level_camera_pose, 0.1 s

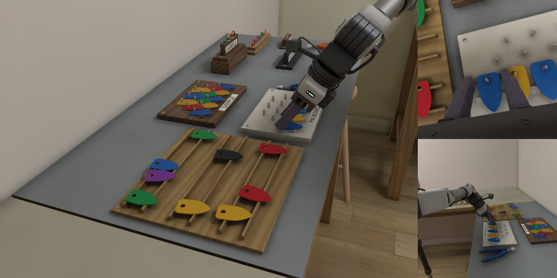R 148 395 759, -50 84 22, 40 -1 92, 40. Camera 1230, -2 50 86, 100 4 0
R537599440450584522540499592040

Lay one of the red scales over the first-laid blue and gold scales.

R537597440
